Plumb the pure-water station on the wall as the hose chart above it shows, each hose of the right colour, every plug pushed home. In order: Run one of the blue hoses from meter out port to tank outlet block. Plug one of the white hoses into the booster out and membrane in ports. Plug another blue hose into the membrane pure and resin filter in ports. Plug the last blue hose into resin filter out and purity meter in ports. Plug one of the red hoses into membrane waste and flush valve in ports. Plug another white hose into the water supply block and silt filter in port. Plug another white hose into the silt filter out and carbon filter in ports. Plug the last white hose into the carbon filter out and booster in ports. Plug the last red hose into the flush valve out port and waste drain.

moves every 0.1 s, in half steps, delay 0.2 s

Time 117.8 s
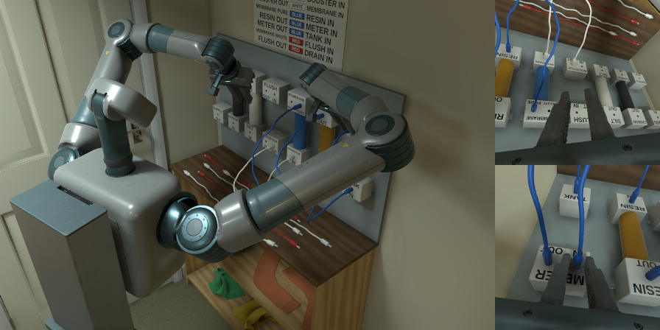C531 R577653556550577540437501577024e568606448 L494637582524576560407500538024e402587581

hold
hold
hold
R493488497
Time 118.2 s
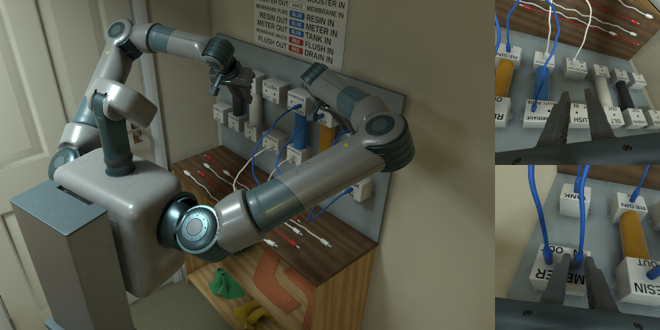C531 R577653556550577540437501577024e568606448 L494637582524576560407500538024e402587581

R487476492 L494500502
R471462478500504500500 L485506510500496500500
R455454460501510497500 L471516521500492500500
R432456439501518497500e477456491 L451532542502486499500
R414464420499528496500e468446492 L431546559502482499497
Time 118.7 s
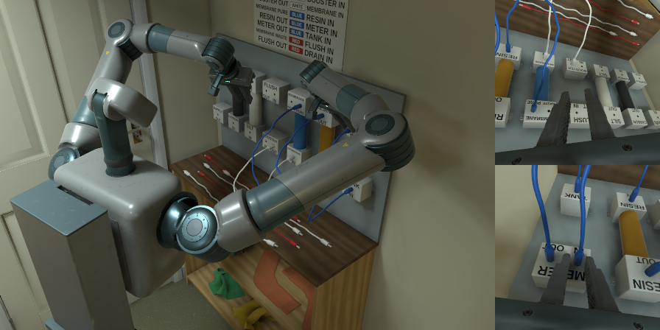C531 R575649554550577540437500578024e567603446 L493638583524576561407500537024e401587582

R400474405499534496500e463440498 L417556571503478501500
R393480398498536494497e457438504 L409562576503474501500
R390482393498538494500e453436509 L407562577503472501500
R391486392498538494500e446434516 L409564576503472501500
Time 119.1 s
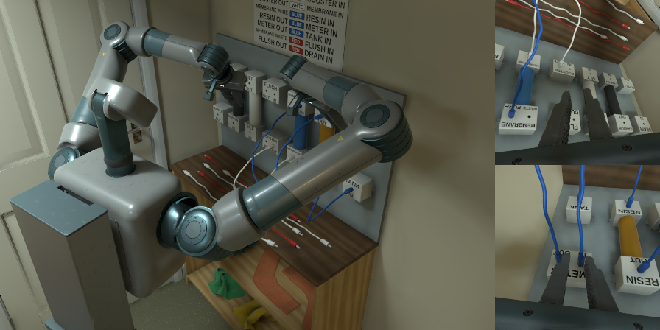C531 R562644542557575533449501586024e562594445 L483645592518575563404500528021e394592587

R395496401498538494500e437428524 L413566576504474502500
R402514418498538494500e422420534 L417570578504474502500
R416546447497536495500e424432563 L426580584506474501500
R432576475497536495500e432456597 L435590590504474499500
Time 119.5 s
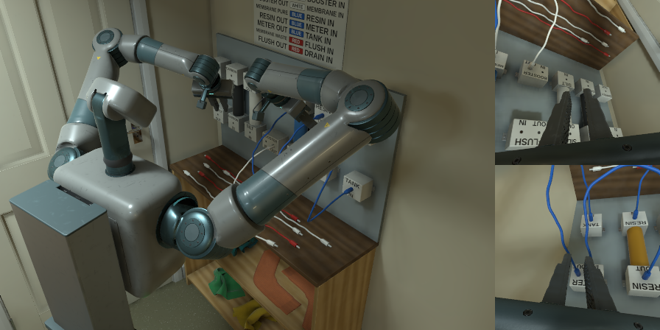C531 R545642526565573521467502595021e552583447 L469656605508574567401499513021e385598593

R442602499498536497500e444486630 L444598594503476501500
R449618514499536496500e448510648 L448602596503476501500
R449626521499534496500e448528658 L451604597503476501500
R448630522499534496500e447542661 L450604595504476499500
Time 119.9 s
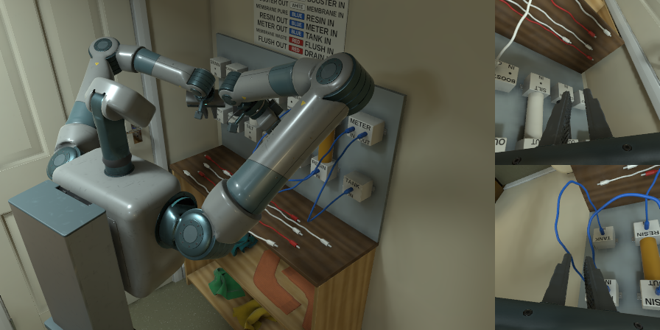C531 R534655522570571506487504599021e542578464 L459670619498573568400499499021e380608599

R445630522499534496500e444556660 L448604593504476499500
R442630521499534496500e444568656 L449606590504476499500
R440630522501534494500e442580650 L449606590506474501500
R438632521502534496500e441592641 L449606590504474499500
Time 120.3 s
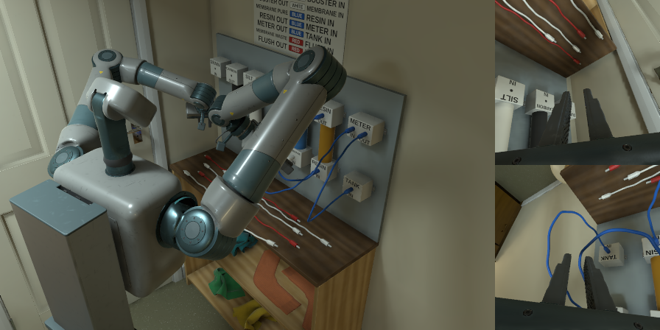C531 R526675526572569492507505600021e532585490 L451688635489572569401498485021e378619603

R436632523502534496500e439602630 L451606589504476499500
R436632523502534496500e438610621 L451606589503476501500
R433630522501534494500e440616610 L451606587503476501500
R431630523501532494500e448630600 L453604585506476501500
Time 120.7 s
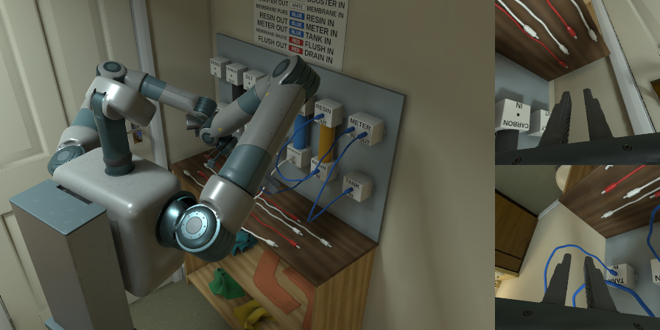C531 R516697530571567478526504596021e522600512 L443705650479570568404499471021e377630607

R429630522499532496500e451638589 L455604582504476499500
R427628524501532497500 L455602582504476499500
R425628525502532496500 L456600579504478499500
R426624526502532496500 L459598577504478499500
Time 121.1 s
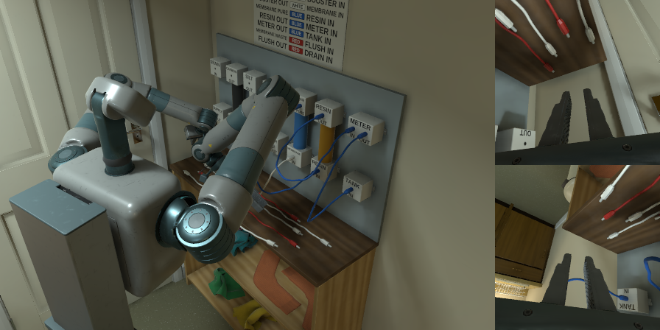C531 R505717534568564464544503590021e513621528 L435723665469569565409499458021e380642609

R442612533502528496500e456634543 L466590570504480499500
R468596540502524496500 L479576564504482499500
R512570552502518499500 L500554552503488501500
R551546564502512499500 L518534543503492501500
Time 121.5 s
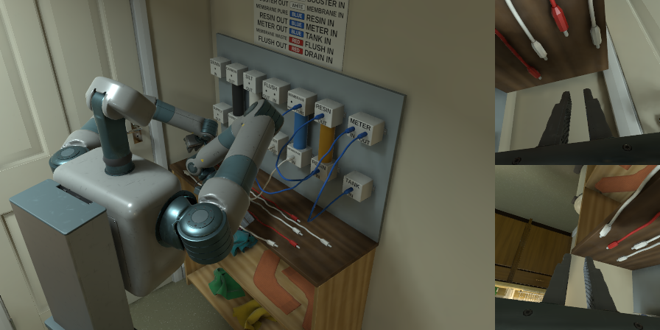C531 R494737539563562453559502581021e505641535 L428739677461568562415499447021e385653609

R583526573502508499500 L533520536502496499500
R598514577502506499500e526544493 L538512533502496499500
R604508580502504499500e530552490 L542510532e571538485
R607508581502504499500 L544506531502498499500e576534481
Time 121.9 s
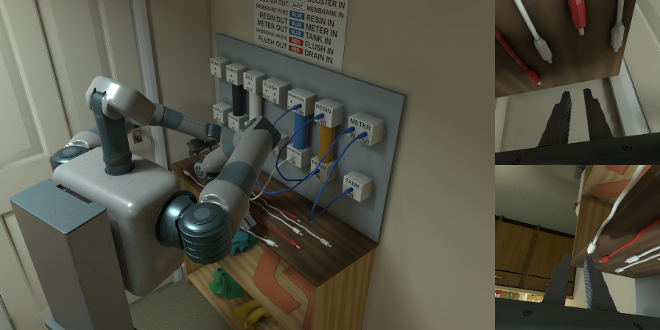C531 R502745550559562448565501576021e507650536 L431745685457567560418500443021e394660608

R610506581 L544504531502498499500e578534478
R609508579502502499500 L543506529502498499500
R605504577502502499500e484574501 L540506529502496499500
R597504573e470586505 L537506528
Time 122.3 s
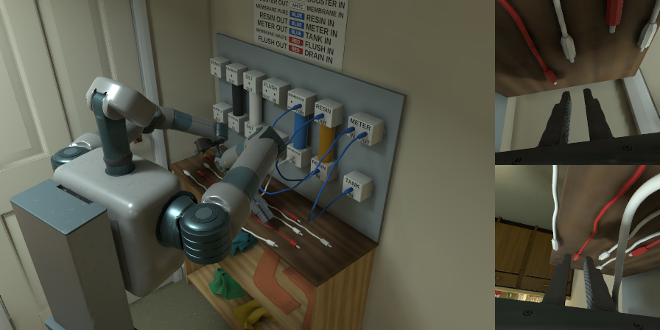C531 R518747563558562446568501574021e509659535 L438747691456567560419500441021e405665605

R581502559502500499500e462582503 L530504521
R562502541501500497500e455574501 L521502515
R539498523 L512498507
R520496509
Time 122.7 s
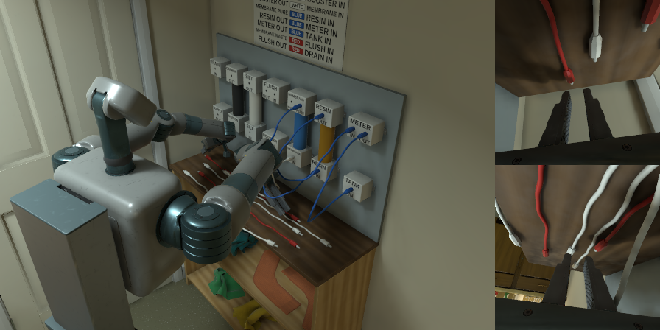C531 R533748575556562445569501572021e505670535 L443749695456568559420500440021e416671600

hold
hold
hold
hold
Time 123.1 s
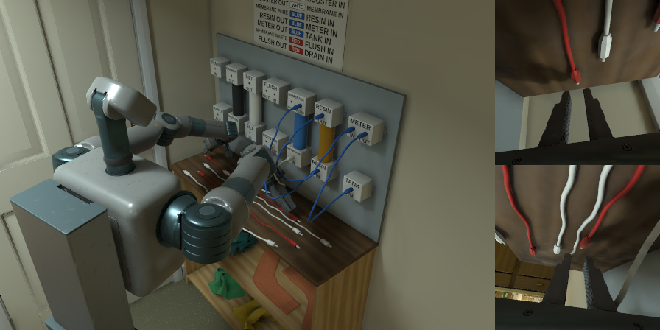C531 R536748577557561445569500572021e503673535 L444749697456567559420500440021e418672599

hold
hold
R502498492 L500494493
R503496491 L501494490
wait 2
R501498494
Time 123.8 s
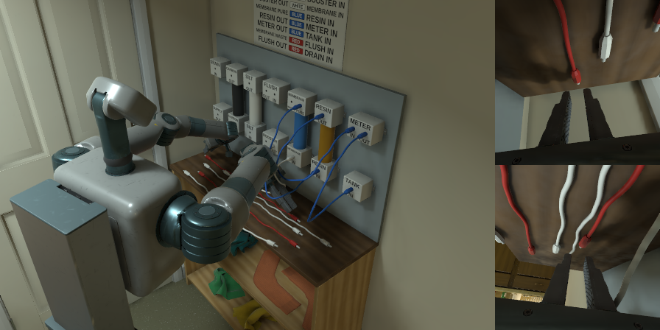C531 R537748577558561446569500573021e504673535 L445749696456567559420501440021e418672600

hold
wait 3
R497498492 L497494492 B501500500
R495498489 L493494490 B503500500
R493498485 L489496486 B506500499
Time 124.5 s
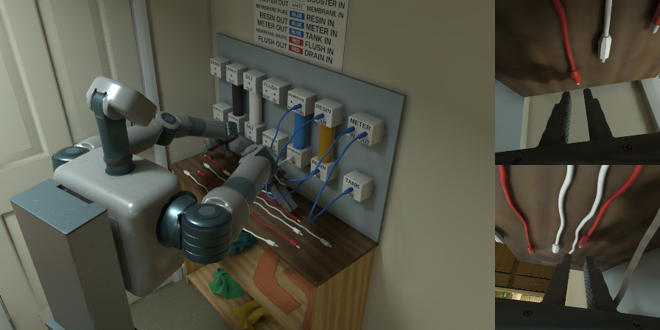C531 R537748577557561446569500573021e504673535 L445749696456567559420500440021e417672600

R488498482 L485498481 B508500499
R484498479 L482498476501498502500 B510500499
R479496475 L475496473 B512500499
R479496471 L473494470500498500500 B513500499
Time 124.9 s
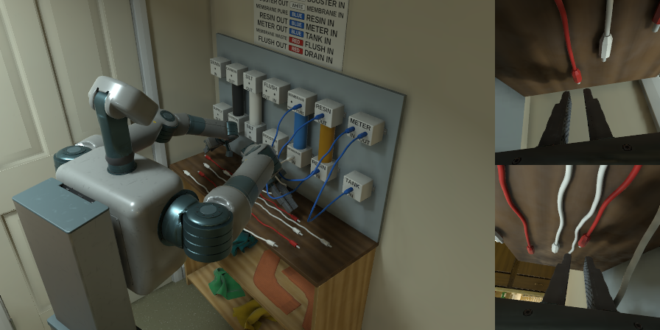C531 R537749577557561446569500573021e509671537 L445749696456567560420501440021e415669604

R475498469 L471496466 B514499498
R474498467 L468496466 B515499498
R474496467501500502500 L470496465 B516500498
R474496467 L468498466 B516500498
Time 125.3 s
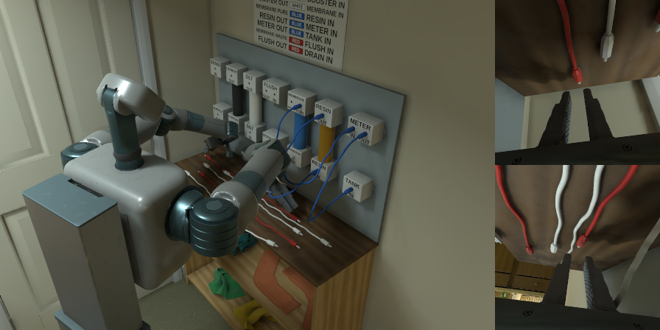C531 R538748578557561445569500572021e517667540 L446748697456567560420501440021e412665612

R472498468 L468498466498498501500 B515500499
R475498469500500500500 L469496467 B513500499
R477498472 L472494468 B512500499
R479496475 L476496470500498500500 B511500499
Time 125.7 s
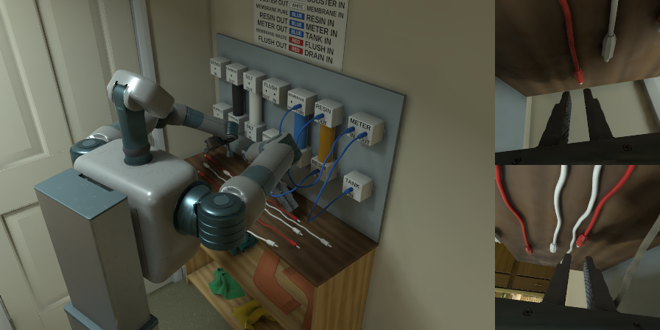C531 R538748578557562446569500572021e525664544 L446749697456567560420500440021e410662620

R484498479 L480498477 B509500499
R487498484 L486498483 B506500499
R491498487 L489496486 B504500499
hold
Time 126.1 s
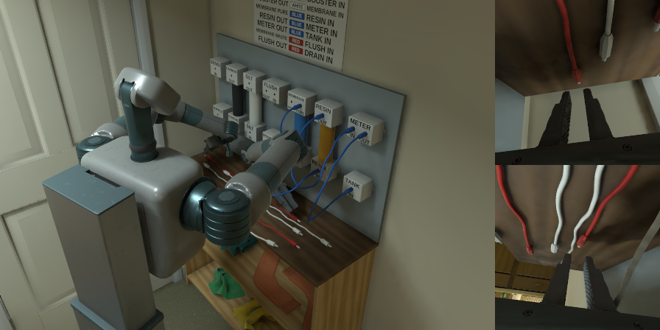C531 R538748578557561446569500572021e529663546 L445748697455567559420500440021e408661624

hold
hold
hold
hold
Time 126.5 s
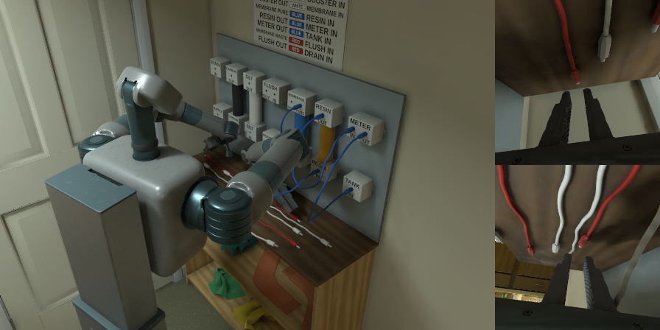C531 R537748577557561445569500572021e529663546 L445748696455567559420500440021e408660625

R504506499507500507500 L501504497495498496500
R507514500514500515500 L499510496490498492500
R513524501521500522500 L499520496485496488500
R512532504524500525500 L501526494482494488500
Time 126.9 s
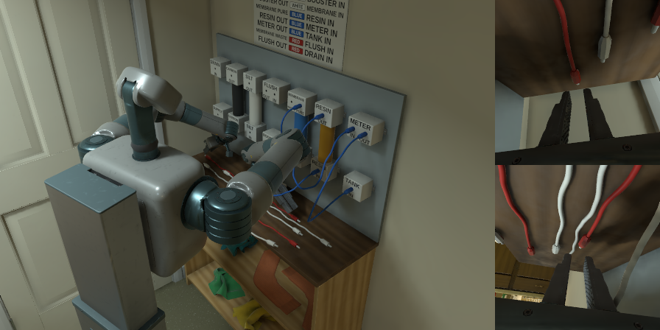C531 R538749577555564447569500572021e531663545 L445749696456569557421500439021e407660625

R509536503519502521500 L501532494486494490500
R506536501513502513500 L499534496
R502534499507500507500 L499532496
R501528497 L499526498499500498500
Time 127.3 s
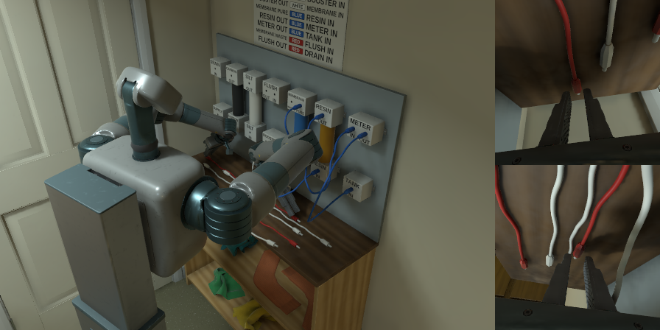C531 R539755578547575454570500572021e539662541 L445754695458576550423500437021e407663624

R501518497 L501516497
hold
hold
hold
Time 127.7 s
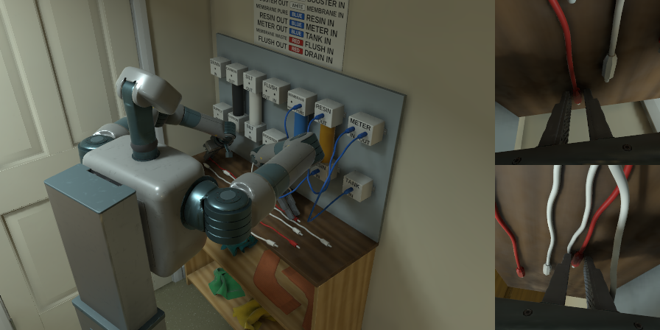C531 R539757578546576455570500572021e540664541 L445758695459576550423500437021e407665624

hold
R501508497501500502478 L501498497500500500479
hold
hold
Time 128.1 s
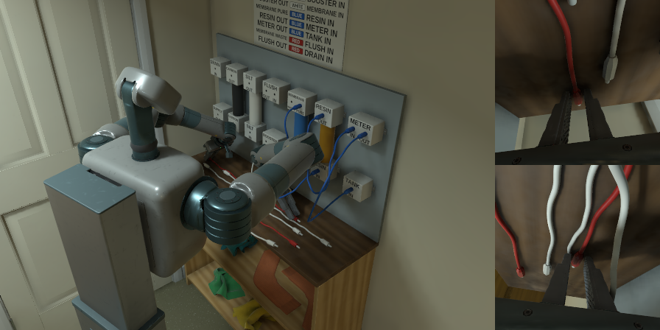C531 R539757578546576455570501572020e540664541 L445758695459576550423500437015e408666624

R503508498
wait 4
L503498501
L504498502
hold
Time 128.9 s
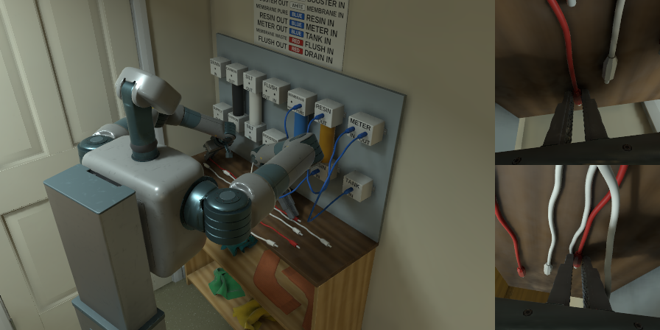C531 R539757578546576454570501572014e540664541 L445758695459576550423500437014e408666624

hold
hold
R501498497 L497488495
R495486492 L493476490
R480468480 L479460478
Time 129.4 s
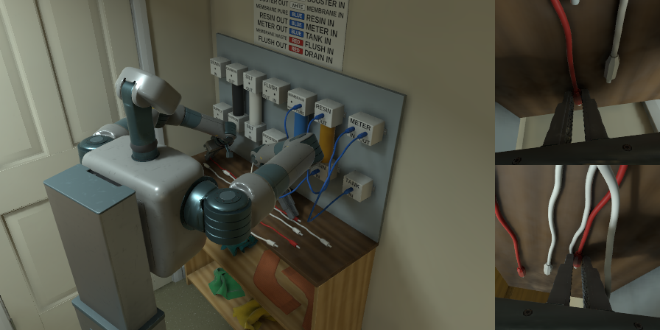C531 R539757578546576454570501572014e540664541 L445758696459576550423500437014e408666624

R461450466502500499500 L460446464500502500500
R438440449502496499500 L435440444500506500500
R421440437500490500500 L416438430500510500500
R409444430500484500500 L403444420500516500500
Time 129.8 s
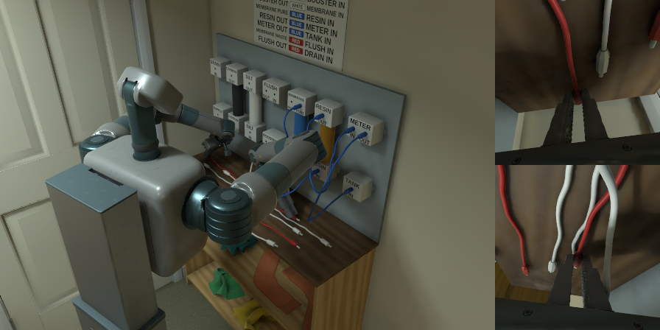C531 R536753575546577456569500572014e542658540 L442752693460576551422500438014e398659626

R405448428497480499500 L397448414498522501500
R403450427497476499500e475458514 L396450410498526501500
R403450427498474501500e455434522 L398450406498530501500
R407446430498472501500e449430524 L406448406498530501500e345486463
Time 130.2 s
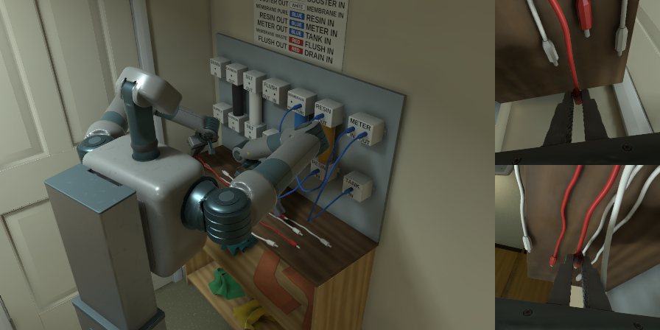C531 R521744565550577461562499578014e542651540 L427744681465576555416501446014e374650625

R417440435498472501500e451432520 L420442409498530501500e355494456
R442424447498472501500 L452428419498530501500
R469406463498472501500e475406495 L490410430500532500500
R499388477500472500500e486380478 L527394439501532502500
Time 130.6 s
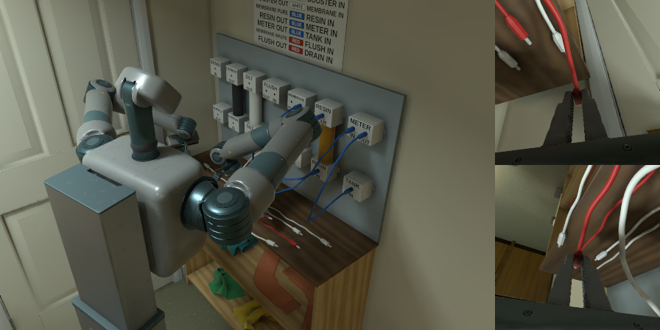C531 R507736554556577469549499587014e535639543 L412735667475577559408500461014e350648619

R516376485500472500500e498372463 L552382445501532502500
R527368490500470500500e511378450 L566378448499532503500
R529364493497470499500e501364440 L572374449498532501500
R528364496499470498500e501368432 L573374448500532500500
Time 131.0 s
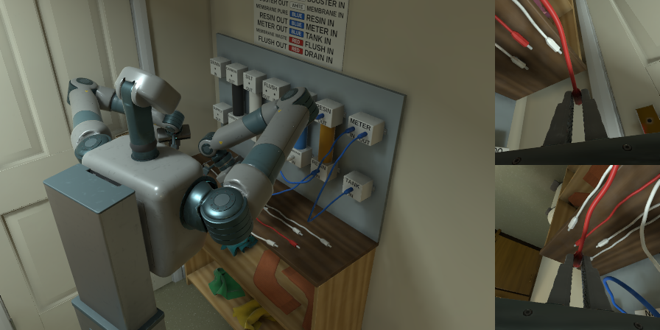C531 R506718551560577479534499594014e534620538 L416719657486577563403500477014e345641616

R526364495499472498500e505380427 L572376446500532500500
R524366494500472500500e518400421 L571376444500532500500
R526366495500472500500e511396414 L572376441500532500500
R524366496500472500500e503394405 L573376440500530500500
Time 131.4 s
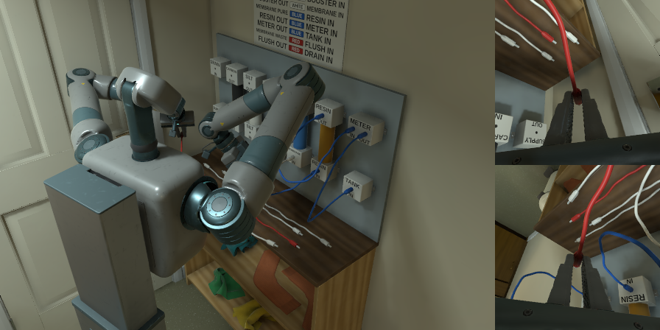C531 R510697551563577489518499598014e535600526 L428699649497577564400500495014e348631616

R522366497499472498500e504404404 L574378438500530500500
R518366495499472498500e513422406 L571378437500530500500
R518368495501472497500e518434407 L570378435500532500500
R517368496502472499500e505426397 L572380434500532500500
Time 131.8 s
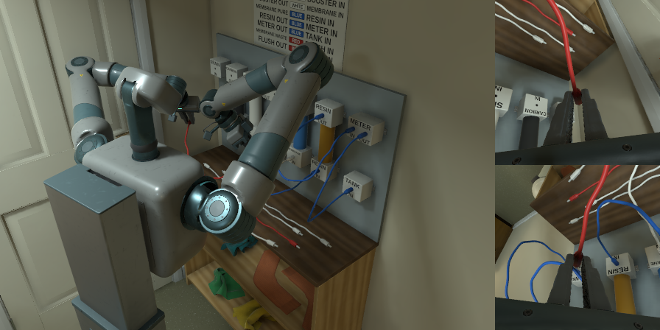C531 R514675551563577499502500600014e537584511 L439680640508577564401500512014e352620614

R515370497502472499500e502432396 L571380433500532500500
R512370497500472500500e506446403 L572382432500532500500
R513378498500470500500e517466415 L573386433500532500500
R521398510500470500500 L587406443500532500500
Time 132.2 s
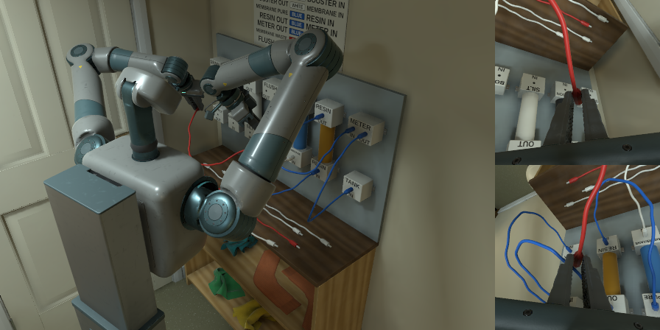C531 R517655551563577509486499599014e538573494 L451661630519577561404500529014e357609611

R531426523502468499500 L600432456500534500500
R542460542502466499500 L621466474500538500500
R550488558502464499500 L637492487499540498500e580500517
R552508569502462499500 L648510497499542498500e588510522
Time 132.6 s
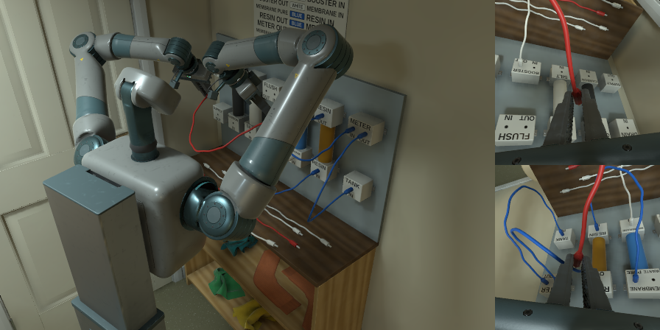C531 R520639553560577520470499595014e544572485 L465647621529577557411500546014e367602610

R554518572502460499500 L650516500501542497500e591518522
R553522571502460499500 L649520498501542497500e591524522
R552522566502464499500 L641522501501540497500e590528520
R552522562502472499500 L622522509501532497500
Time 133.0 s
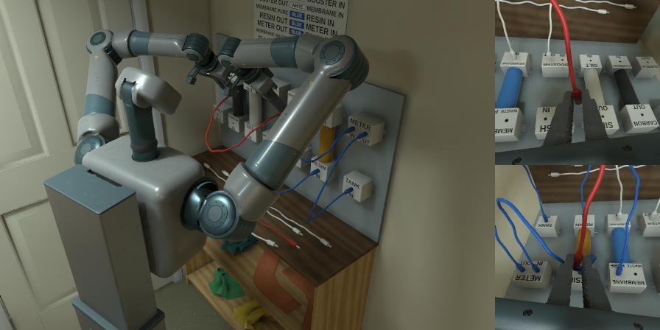C531 R528640564555577532451499587014e553580484 L488648621541578548424500565014e381603613

R549520554502480499500 L599522517501522497500
R541516540 L570516519
R527510528 L543510518502506499500
R516504514 L521502510
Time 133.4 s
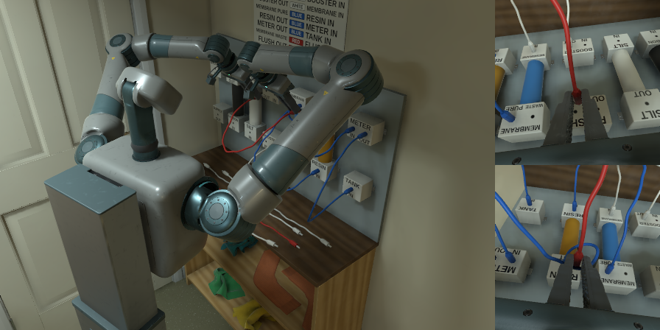C531 R536644574550577540438499578014e560587485 L507652623549578540436501577014e393607615

hold
hold
hold
R499498498
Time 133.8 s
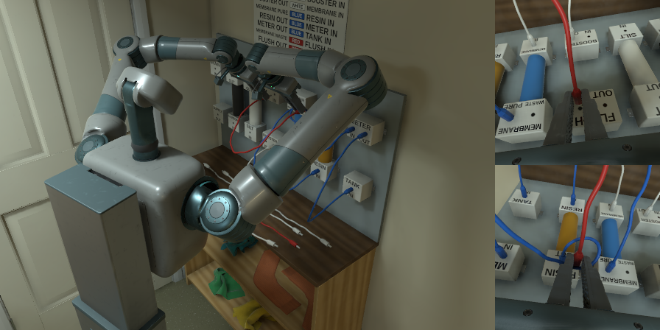C531 R539645577549577541437499578014e561588485 L511653625550577540437500578014e395608615

hold
L499498498
hold
R497498499 L496498498
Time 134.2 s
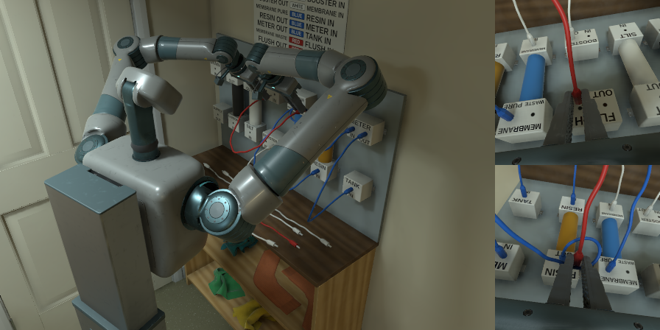C531 R539645577549577541437499578014e561588485 L512653625550577540437500578014e395608615

R497500499
hold
hold
hold
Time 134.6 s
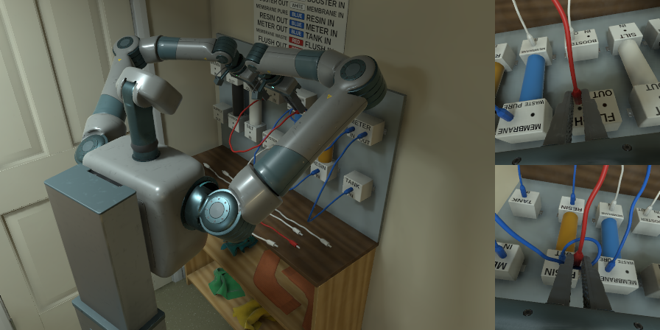C531 R539645577549577541437499578014e561588485 L511653625550577540437500578014e395608615

hold
R499498498 L504498499502500499500
L509496503
L514498507
L517498511502500499500
L518498512
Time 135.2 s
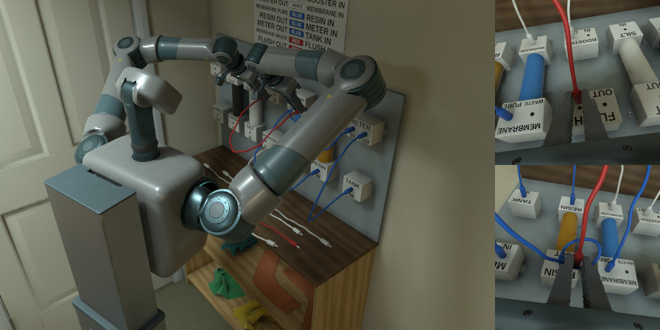C531 R539645577549577541437499578014e561588485 L512653626550577540437500578014e396608615

L518498512
L518498512
L515498509
hold
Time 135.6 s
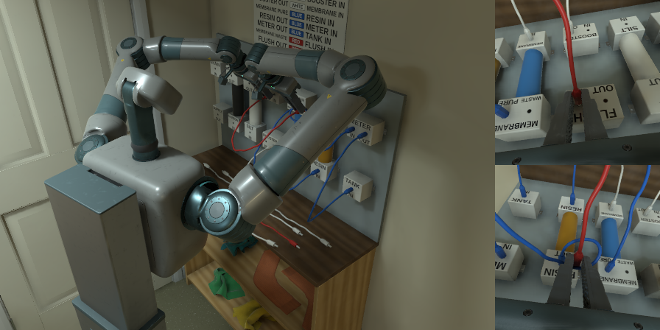C531 R539645577549577541437499578014e561588485 L515653628550577540437500578014e398608615

L509498506501500497500
hold
hold
hold
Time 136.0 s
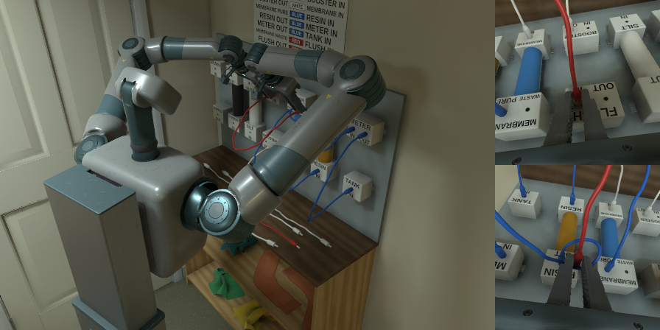C531 R539645577549577541437499578014e561588486 L516653629550577540437500578014e399609615

L509498506503500498500
L512496511
L517496515504500495500
L519496519
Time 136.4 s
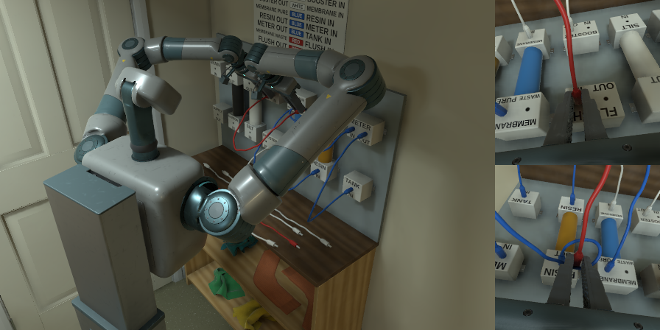C531 R539645577549577541437499578014e561588486 L516653629550577540437500578014e400609615

L520496520504498495500
L517496515503498498500
L506498506502498499500
L499500498502500499500
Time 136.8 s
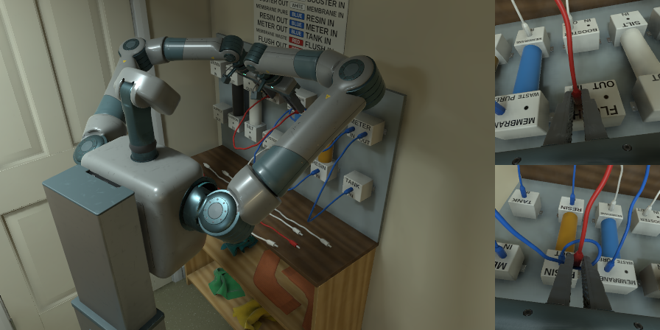C531 R539645577549577541437499578014e561588486 L517653630550577540437500578014e401609616

L497500495
hold
L497500495500500500500
hold
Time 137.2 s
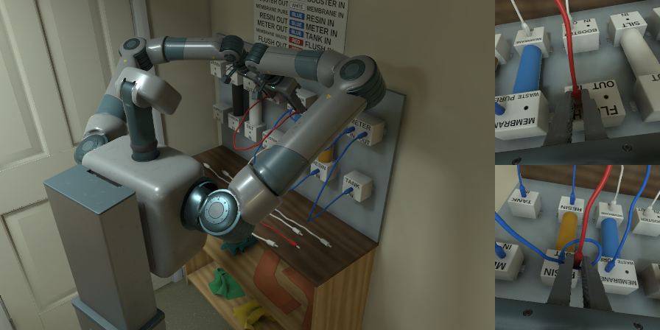C531 R539645578549577541437499578014e561588486 L517653630550576540437500578014e400609616

hold
hold
hold
L499498498500500500500
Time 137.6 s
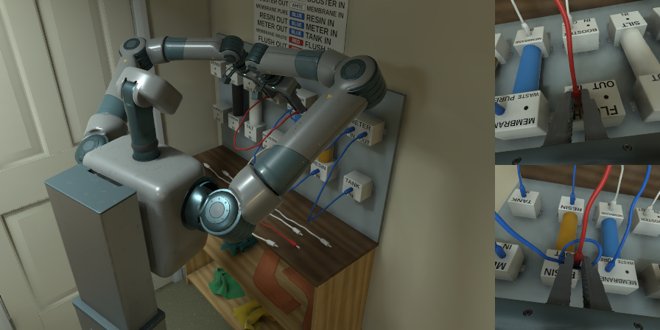C531 R539645577549577541437499578014e561588485 L517653630550576540437500578014e400609616

L501498502500500500510
hold
hold
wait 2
L501496497
